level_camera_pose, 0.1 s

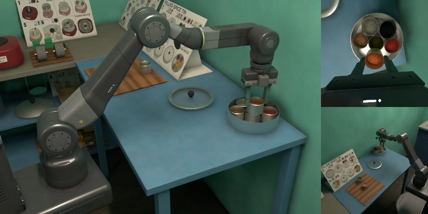R 312 632 1066, -1 100 0, 99 1 13, 55. Base. Camera 743, -2 52 86, 100 4 0
R578658517499600500599501513055 B500500500

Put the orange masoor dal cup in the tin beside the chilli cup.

R585658513500600500599500515045
